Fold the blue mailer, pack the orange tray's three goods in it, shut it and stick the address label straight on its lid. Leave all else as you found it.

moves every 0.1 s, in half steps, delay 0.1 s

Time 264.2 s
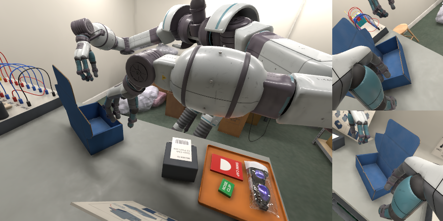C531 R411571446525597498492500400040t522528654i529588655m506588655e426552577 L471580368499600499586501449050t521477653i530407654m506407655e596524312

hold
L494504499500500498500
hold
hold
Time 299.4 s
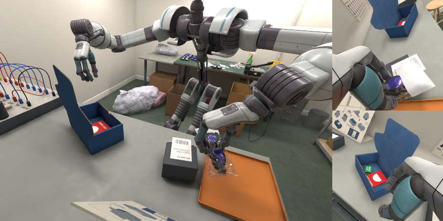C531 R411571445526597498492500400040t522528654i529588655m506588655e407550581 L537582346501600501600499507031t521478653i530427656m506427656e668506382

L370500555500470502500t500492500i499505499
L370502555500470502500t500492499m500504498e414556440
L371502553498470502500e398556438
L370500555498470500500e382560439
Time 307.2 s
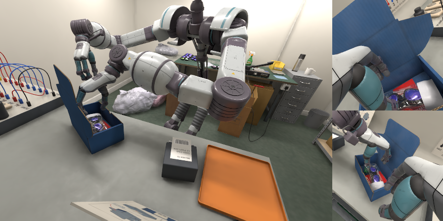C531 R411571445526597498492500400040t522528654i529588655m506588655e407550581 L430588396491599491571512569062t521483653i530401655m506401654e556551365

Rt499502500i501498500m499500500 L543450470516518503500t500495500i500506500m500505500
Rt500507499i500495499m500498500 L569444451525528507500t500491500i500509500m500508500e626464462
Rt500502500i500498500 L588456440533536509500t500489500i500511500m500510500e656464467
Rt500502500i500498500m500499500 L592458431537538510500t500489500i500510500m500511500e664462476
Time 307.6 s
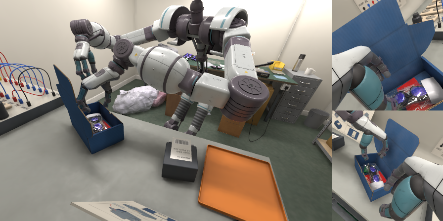C531 R411571446526597498492500400035t521531653i530586655m506587654e407550581 L437581392489599502579507561053t522479653i530406655m506405654e570546360

R496500497500502498500t500507498i500495499m500497499 L585460432536534512500t500492500i500505500m500504500e647464489
R479496492496514489500t500501500i500499500m500499500 L567460430535516517500t500498500i500504500m500504500e622474501
R463492482492526480500t500499500m500498500 L550466426535500519500t500498500m500502500e599486506
R450488475487534473500 L534468425535484519500i500503500m500502500
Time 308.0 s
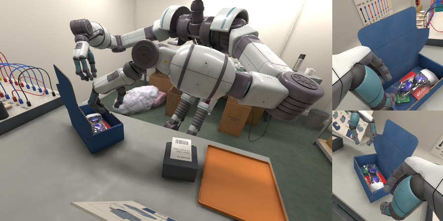C531 R410570444529596496488499401026t522536652i530581654m506584654e408550581 L454573379484594529590502543033t522469653i530415655m506414654e601539357

R447484471486538471500 L522470423534472521500t499500500i500501500
R446484473486540469500 L517474426534466521500t500499500
R446486473486540469500 L515476428532464521500i500499500m500501500
R446488473486540469500 L508478430529468520500
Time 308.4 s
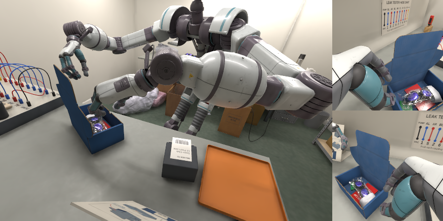C531 R398567437547585475458496409030t521533653i530583655m506584654e409554582 L459565362461579548579502561031t521468653i530418655m506416654e617539360

R449488471486540471500 L495482434525474517500
R448490467485538472500 L467492440514484509500
R448490463488532477500 L447498448505494503500e449510492
R445496450493520486500 L459502471
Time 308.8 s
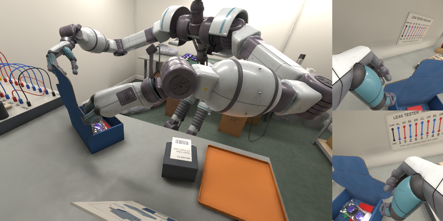C531 R388563430553570453434500425030t521533653i530583655m506584654e410558579 L455561349447567552569499573030t521468653i530417655m506417654e614542360

R446500444497508495500 L484500489
R469502461
hold
hold
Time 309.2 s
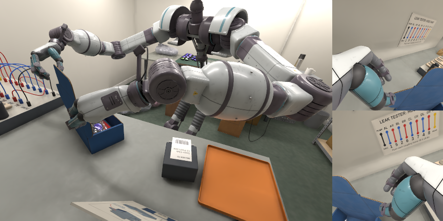C531 R379563420554567449430502429030t521533653i530583655m506584654e409560570 L451562346447567552569498573030t521468653i530417655m506417654e612542359

R502500502
hold
hold
R501500496
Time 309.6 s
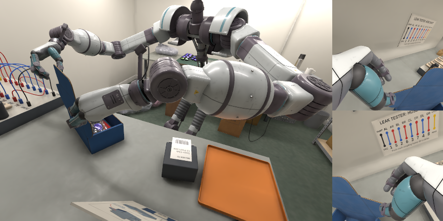C531 R379563421553567448430501429030t521533653i530583655m506584654e409560570 L451561346447567552569499573030t521468653i530417655m506417654e612541359

R500500498 L500500498
hold
hold
hold
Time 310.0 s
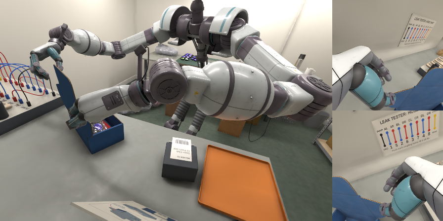C531 R379563420553567448430501429030t521533653i530583655m506584654e409560570 L452561346447567552569499573030t521468653i530417655m506417654e612542359

hold
R513518484500498500500 L485518513
R526534471e502514482 L472536527500502500500
R529540467500498498500 L467542530
R524532472 L473534523500502500500
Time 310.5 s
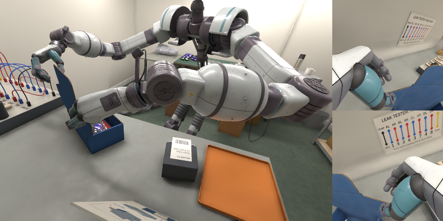C531 R382567417554567449430501428030t521533653i530583655m506584654e409562568 L449565349447567552569499572030t521468653i530417655m506417654e609544360

R523528476500498500500 L477526522
R522524482 L484524519
R512512490 L490512510
hold
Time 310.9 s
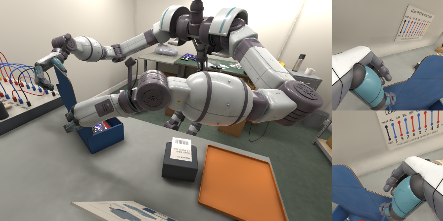C531 R387573412555567450431502427030t521533653i530583655m506584654e411565564 L443571354447567552570499572030t521468653i530417655m506417654e605548360

L500500500
hold
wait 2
L502500502
R500498502 L502498502
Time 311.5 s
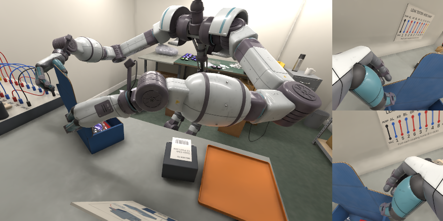C531 R387573412555567450431501427030t521533653i530583655m506584654e411565564 L443572354447567552570499572030t521468653i530417655m506417654e605548360

hold
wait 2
Rt500501500i500498500m500499500 Lt500498500i500502500m500501500
Rt500504500i500495500m500495500 Lt500495500i500505500m500504500
Ri500495500 Li500505500
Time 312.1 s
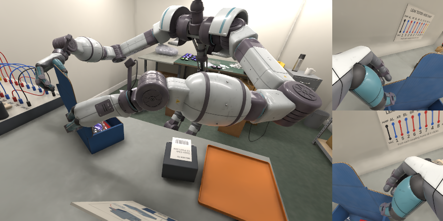C531 R387573412555567450431501427030t521533653i530583655m506583654e411565564 L443571354447567552570499572030t521467653i530417655m506417654e605548360

Rt500504500i500494500m500495500 Lt500496500i500506500m500504500
Rt500504500i500494500m500495500 Lt500496500i500506500m500504500
Rt500504500i500494500m500495500 Lt500496500i500506500m500504500
Rt500504500i500494500m500495500 Lt500496500i500506500m500504500
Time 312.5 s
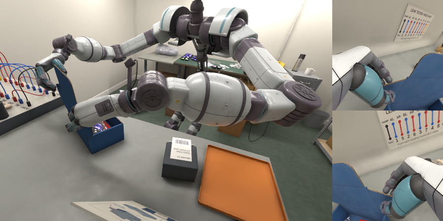C531 R387573412555567450431501427018t522538653i530576655m506577654e411565564 L443571354447567552570499572018t522462653i530424655m506422654e605548360

Rt500504500i500494500m500495500 Lt500496500i500506500m500504500
Rt500504500i500494500m500495500 Lt500496500i500506500m500504500
Rt500504500i500494500m500495500 Lt500496500i500506499m500504500
Rt500504500m500495500 Lt500496500m500505500
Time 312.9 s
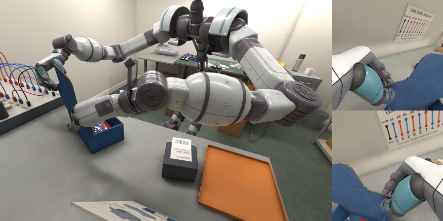C531 R387573412555567450431501427007t522543653i530569655m506571654e411565564 L443571354447567552570499572007t522457653i530431655m506427654e605548360

Rt500504500m500495500 Lt500496500i500503500m500505500
Rt500501500i500497499m500500499 Lt499500500i500501500m500505500
Rt500505498i500494498m500500499 Lt500499499m500499500
Rt500508497i499492497m500500499 Lt500495498i500504498m500500499
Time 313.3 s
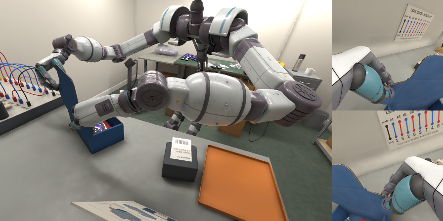C531 R387573412555567450431501427001t522545654i530566655m506566655e411565564 L443571354447567552570499572001t522455654i530434655m506433654e605548360

Rt501509497 Lt501491498i500505498m500500499
Rt501509497i499492497m500498499 Lt501490497i500507497m500502499
hold
Lm500502499
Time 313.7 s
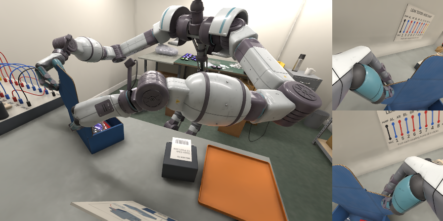C531 R387573412555567450431501427000t522546653i529565655m506566653e411565564 L443571354447567552570499572000t522453653i530434655m506432654e605548360

hold
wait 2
R502500502500504500500 L502500502500498500500
R509502508500518500500 L507500507500484500500
R515502515500534500500 L513500517500468500500
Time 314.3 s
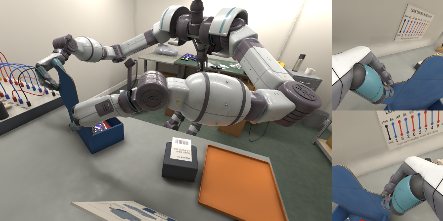C531 R387573412554567449430502428000t522546653i529564655m506566653e411565565 L443572354447567552569499572000t522453653i530434654m506432654e605548360

R523500519500542502500 L516500524500460500500
R525500515500542502500 L513500525498460500500
R526502511500542500500 L509502524498460500500e499534514
R525504507500544500500 L507504526500460500500e487536514
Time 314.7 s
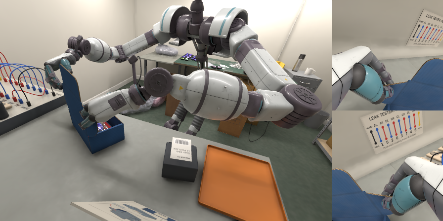C531 R390573415537567436413501450000t521546653i529564655m506567654e414568572 L446571357435567536548499588000t521453653i530435654m506432654e609552363

R528502504500544502500 L505502527500460500500e474542515
R530502502500544502500 L502502529498458500500e462548517
R531502500500544500500 L498502528498458502500e450548516
R529504498500544500500m500495498 L496504528500460502500
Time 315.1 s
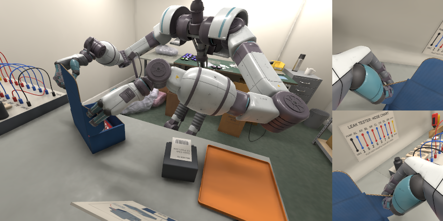C531 R394573417511567426401500485000t520547652i529564655m506569654e422580568 L448571361426567511515500599000t521452652i530434655m506432654e603563366

R530504494500544500500 L496504528500460500500
R530504492500544500500e530546422 L496504530498460498500
R529506490500544500500e529540418 L492504527498462500500
R529506490500542500500e529534416 L491504525500468500500
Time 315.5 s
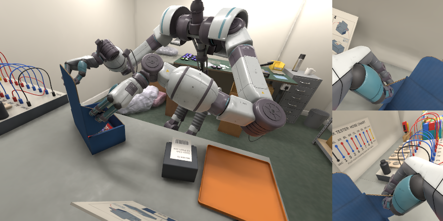C531 R398573417490566426401500513000t520547652i529564655m505568654e426588557 L448571365425566492489500599000t522452653i530433655m506433653e593570370

R525506489500526500500 L491504525500480498500
R521506488 L492504521498492498500
R518504489502502500500 L492504521t500493498
R518504489 L490504520
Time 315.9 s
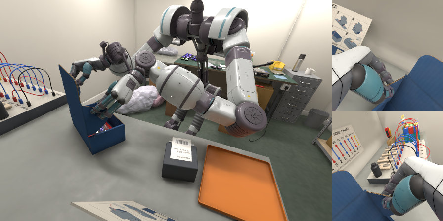C531 R402573416476565428405500532000t521546652i529565655m505566653e431593546 L448571368427565479473500596000t523453653i530432655m506434653e583575373

R517506487500500500500 L488506518500502500500e487500502
R515506487t501508498m501499500 L488506518
R510506490
hold
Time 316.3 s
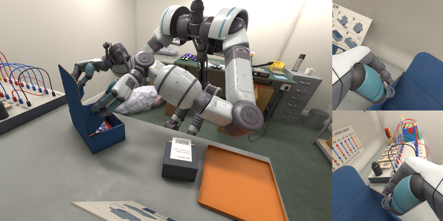C531 R406573415475565428406499533000t522545653i529567656m506564653e432594544 L447571371427565478472501596001t524454653i530430655m506434653e580576374

L493504505
hold
hold
R512512502497498505500 L503512515495504503500t497492497
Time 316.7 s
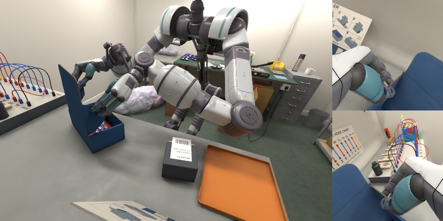C531 R406573414474565429406499533001t523545653i529567656m506564653e432594543 L446571371427565478472501596001t524454653i530430655m506434653e580576374

R520520512492498509500 L512520523492504509500
R527528518489498512500e517518548 L519528528490504510500
R527534518489498514500e518516553 L519534528487504512500
R525538517489498514500 L517540528487504512500
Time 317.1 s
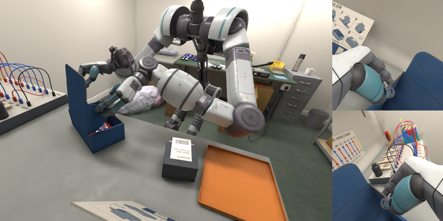C531 R409576418469558425406494534001t523544653i529567656m506564653e436598552 L450574375423558474472506596002t523455653i531431655m506434653e587580376

R523540515489498512500t498510497 L515544526487504512500e538518514
R522544513487498512500 L514546523487504512500
R518546510487496512500 L510548520490504510500
R514546509489496512500e522510543 L509548518490504510500
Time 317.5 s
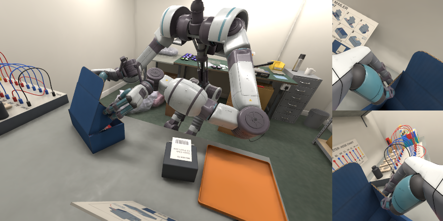C531 R414582422464547419407488534001t522544653i529567656m506564653e442602563 L454581379417547469471512595002t523455653i531430655m506434653e595584379

R513544507489498512500e519508537 L505546515490502510500
R513540505492498511500e519508528 L503542513490502508500
R510536502492498509500e518508522 L502538511491502506500
R508532500494498507500e515506517 L500534508493504507500
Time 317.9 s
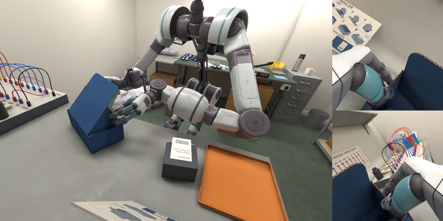C531 R416589424461538416408483535002t522544653i529567656m506564653e445603568 L456587381414538466470517594002t522455653i531430655m506434653e598587382

R507526497497498505500e510504512 L498530508495504505500
R505516497499498504500
hold
R501506494
